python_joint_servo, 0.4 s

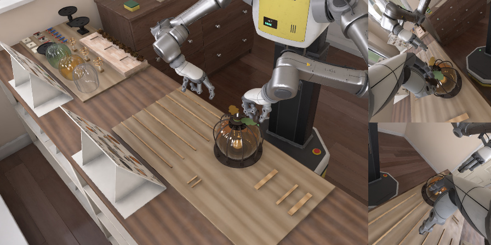R joints 43 46 -28 118 95 -90 -34, 523 -141 977, -3 -1 -100, -21 98 -1, 104, tips 9 -10 133, 25 112 135, 6 113 135, -11 44 71. L joints 58 58 -43 113 106 -76 -37, 568 159 1028, 1 1 -100, 16 99 1, 20, tips 15 -31 134, 25 -67 135, 7 -66 135, -11 -47 60. Torso joints 738. Base. Camera 1386 620 1903, -51 -51 -69, -63 77 -10
right.servo_j([0.743, 0.795, -0.495, 2.066, 1.663, -1.573, -0.593])
right.gripper.move(0.104)
right.move_thumb(0.009, -0.010, 0.133)
right.move_index(0.025, 0.112, 0.135)
right.move_middle(0.006, 0.113, 0.135)
right.move_ring(-0.011, 0.044, 0.071)
left.servo_j([1.018, 1.015, -0.749, 1.966, 1.853, -1.333, -0.652])
left.gripper.move(0.020)
left.move_thumb(0.015, -0.031, 0.134)
left.move_index(0.025, -0.067, 0.135)
left.move_middle(0.007, -0.066, 0.135)
left.move_ring(-0.011, -0.047, 0.060)
torso.move(0.738)
base.move(0.000, 0.000, 0.000)

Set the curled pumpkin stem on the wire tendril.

right.servo_j([0.742, 0.796, -0.494, 2.067, 1.663, -1.573, -0.592])
right.move_thumb(0.009, -0.009, 0.133)
left.servo_j([1.138, 0.798, -0.795, 1.838, 1.940, -1.504, -0.880])
left.gripper.move(0.005)
left.move_thumb(0.015, -0.051, 0.128)
left.move_index(0.025, -0.058, 0.133)
left.move_middle(0.006, -0.057, 0.131)
